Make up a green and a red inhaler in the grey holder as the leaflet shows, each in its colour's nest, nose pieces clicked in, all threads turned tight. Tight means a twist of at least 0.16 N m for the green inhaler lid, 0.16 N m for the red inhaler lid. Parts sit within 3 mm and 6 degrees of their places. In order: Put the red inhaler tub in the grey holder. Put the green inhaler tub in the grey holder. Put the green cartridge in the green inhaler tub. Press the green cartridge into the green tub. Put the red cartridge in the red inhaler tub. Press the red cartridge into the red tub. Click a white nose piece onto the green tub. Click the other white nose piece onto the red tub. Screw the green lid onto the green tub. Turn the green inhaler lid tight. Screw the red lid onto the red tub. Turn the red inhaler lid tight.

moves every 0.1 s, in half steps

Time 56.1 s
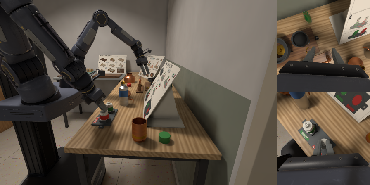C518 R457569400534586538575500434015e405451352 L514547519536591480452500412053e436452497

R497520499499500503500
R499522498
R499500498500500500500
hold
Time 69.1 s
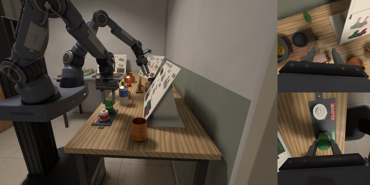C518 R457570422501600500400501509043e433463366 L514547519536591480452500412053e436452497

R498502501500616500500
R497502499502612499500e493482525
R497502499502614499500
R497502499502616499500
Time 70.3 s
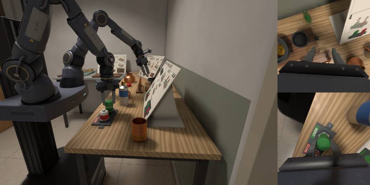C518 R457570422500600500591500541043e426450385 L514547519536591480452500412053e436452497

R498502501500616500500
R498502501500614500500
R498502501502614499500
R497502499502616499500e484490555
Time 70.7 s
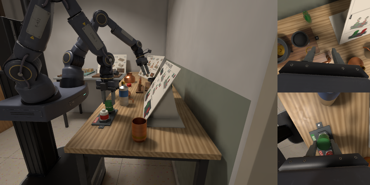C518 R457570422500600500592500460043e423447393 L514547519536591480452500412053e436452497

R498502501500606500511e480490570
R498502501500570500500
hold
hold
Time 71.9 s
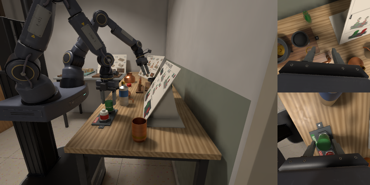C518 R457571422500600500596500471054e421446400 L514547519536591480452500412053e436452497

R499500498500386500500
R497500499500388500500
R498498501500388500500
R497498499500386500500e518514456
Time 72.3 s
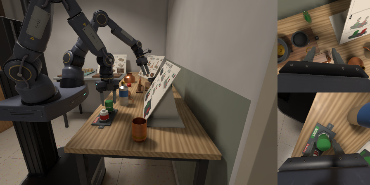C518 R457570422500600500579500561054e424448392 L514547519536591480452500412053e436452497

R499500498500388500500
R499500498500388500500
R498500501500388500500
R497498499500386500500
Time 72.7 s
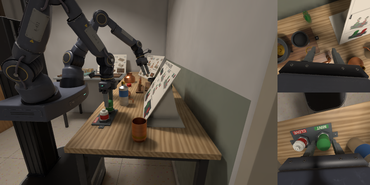C518 R457571422500600500507500600054e427451383 L514547519536591480452500412053e436452497

R499500498500388500500
R497500499499388498500
R498500501499388498500e513522466
R499498498500386500500
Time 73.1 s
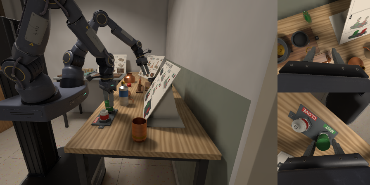C518 R457571422501600500431500572054e429454377 L514547519536591480452500412053e436452497

R499498498500386500500
R497500499500386500500
R497500499499386498500
R500498500499388498500
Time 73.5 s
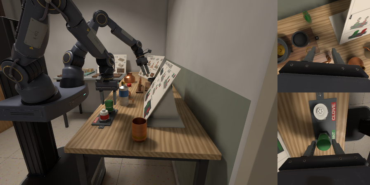C518 R457571422501600500400501495054e431459370 L514547519536591480452500412053e436452497

R500498500500388500500
R499500498500388500500e514530471
R497500499500388500500
R497500499499386498500
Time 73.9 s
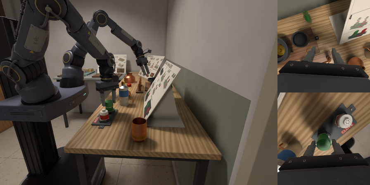C518 R457571422500600500437500422054e434464364 L514547519536591480452500412053e436452497

R498498501499388498500
R498500501500388500500e511530478
R500500500500386500500
R499500498500386500500
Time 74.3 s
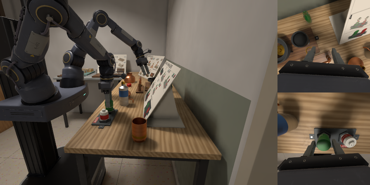C518 R458571422500600500515500401054e436470360 L514547519536591480452500412053e436452497

R497498499500384500500e512536475
R498498501500386500500e512544472
R498500501500394500460
R498500501500434500460
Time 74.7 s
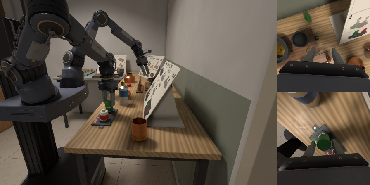C518 R458571422500600500580500441054e438477355 L514547519536591480452500412053e436452497

R498498501500476500460
hold
hold
R499500498500502500460
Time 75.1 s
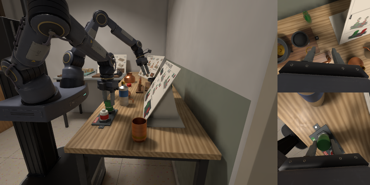C518 R458571422500600500583500444043e438478355 L514547519536591480452500412053e436452497

R499500498500500500490
R497500499499500498490
R497500499499500498490
hold
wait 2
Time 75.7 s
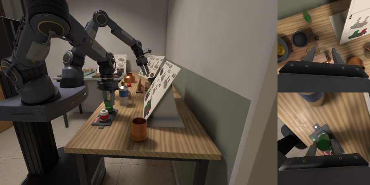C518 R458570422500600500583499444043e438477355 L514547519536591480452500412053e436452497

hold
R497500499500522500500
R497500499500550500500
R497500499500580500500e497488507
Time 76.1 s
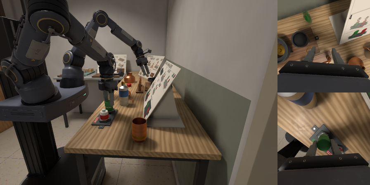C518 R458571422500600500566500425043e437476356 L514547519536591480452500412053e436452497

R497500499500600500500
R497500499500610500500
R497500499500612500500
R497500499500616500500e495478518
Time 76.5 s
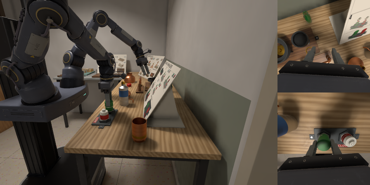C518 R458571422501600500502500400043e436471359 L514547519536591480452500412053e436452497

R497500499500614500500
R497500499501616502500
R497500499501612502500
R497500502500614500500
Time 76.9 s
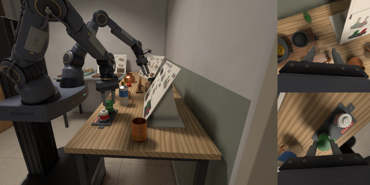C518 R458571422500600500420500441043e434466363 L514547519536591480452500412053e436452497

R497500502500614500500e494480523
R498500501500614500500
R498500501503614501500
R498500501500614500500
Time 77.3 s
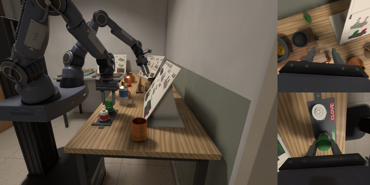C518 R457571422500600500402500521043e432460369 L514547519536591480452500412053e436452497

R498500501500614500500
R498500501500616500500e493482525
R498500501502614499500
R498500501502614499500
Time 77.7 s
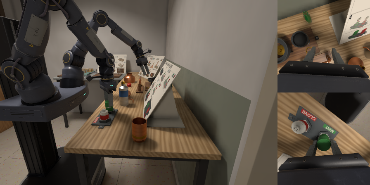C518 R457571422500600500452500588043e430456375 L514547519536591480452500412053e436452497

R498500501502612499500
R498500501500612500500
R500500500500614500500
R500500500502614499500e492488527
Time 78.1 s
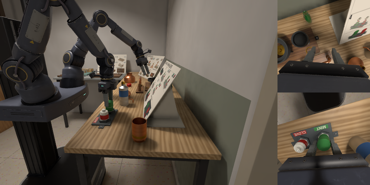C518 R457571422500600500533500594043e427452382 L514547519536591480452500412053e436452497

R500500500502616499500
R500500500502614499500
R500500500500612500500
R500500500500614500500
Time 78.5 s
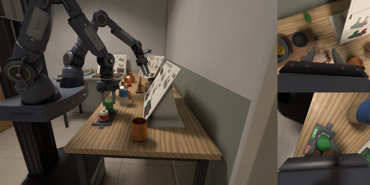C518 R457571422500600500588500548043e425449389 L514547519536591480452500412053e436452497

R499500498502612499500
R499500498501586497500
R499500498499558498500e495496518
R499500498500544500500
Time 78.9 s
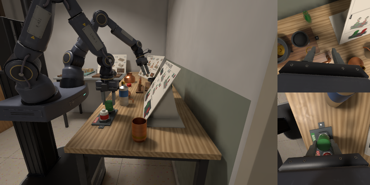C518 R457571422500600500599500485043e423447396 L514547519536591480452500412053e436452497

R499500498500544500500
R497500499499544498500
R497500499499540498500
R499500498500532500500
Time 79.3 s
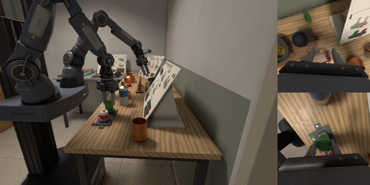C518 R458571422501600500588500453043e422446399 L514547519536591480452500412053e436452497

R499500498500522500500
R497498499500494500500
hold
hold
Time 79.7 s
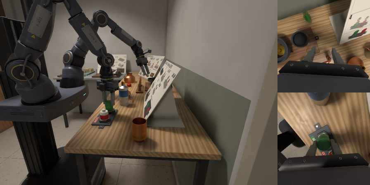C518 R457571422500600500589500454043e422446399 L514547519536591480452500412053e436452497

hold
hold
R499500498500498500515 L490496510501504502517
R499498498 L478492520503508505500
R498486497500500500500 L461484542506512508500
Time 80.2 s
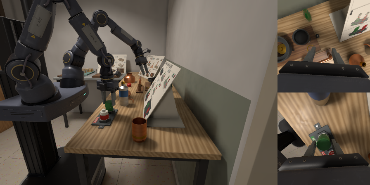C518 R457571422500600500589500455051e422446399 L512547521533592480450500413053e435451498

R496472491501502497500 L445482558508518511500
R489456471501502497500 L432486574511524512500
R483446448501504497500 L425494581513526515500
R482448439498516494500 L422506584514528517500
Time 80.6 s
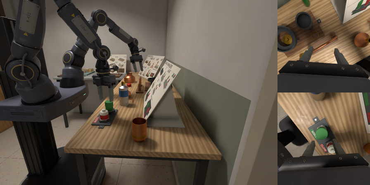C518 R455561415503600500587498452058e413442392 L497544538520597484435501424070e432449504

R482460439496526488500 L427520580514528517500
R481462430494530485500 L428538579516528516500
R477460418493532483500 L432552574516530513500
R475458408494530485500 L444556563518530512500
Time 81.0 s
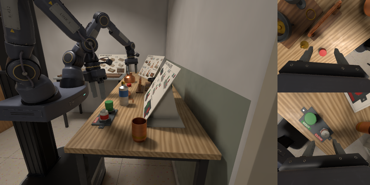C518 R451553399514599495573486433058e397437384 L482554555507599492420501441070e433451511

R474456406494528485500 L453556555518528512500
R479466427495522489500 L468542534511518509500
R483478448495516493500 L479530519
R490484461497512495500 L488522514503502501500
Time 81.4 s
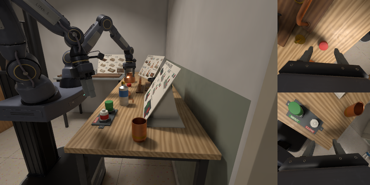C518 R447546385520598490561480424058e381437373 L476562562501600498413500450070e438456514

R490484465497510495500 L489520512503502501500
R490482465498510494500 L488520511
R489482464499510496500 L490520510
R488482462497510495500e463506489 L493516505502502499500
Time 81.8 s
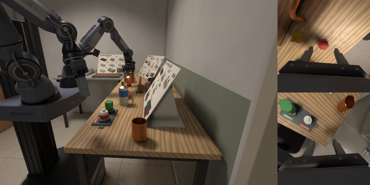C518 R446543378522597488556477420058e373438367 L475566564500600499413500451070e439458516

R487482460495512493500e462504497 L497512502
R484478453495514493500e454502500 L498510501
R484476453497514492500 L498510501501500502500
R485478454497514492500 L497510499
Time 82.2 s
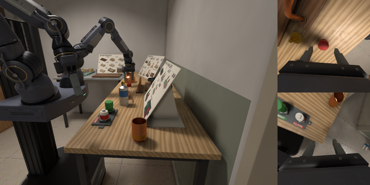C518 R443539368526595483546472416058e365439367 L474570564500600500413500451070e441459516

R479470432496520491500
R474458411495526486500
R472456407495526486500
R475460415496524488500
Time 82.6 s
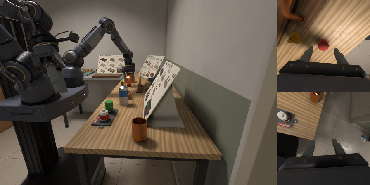C518 R438530351531592475528467410058e351442368 L474570564500600500413500451070e441459516

R482474442497518492500
R489484464497512495500
R494492485
R497496495
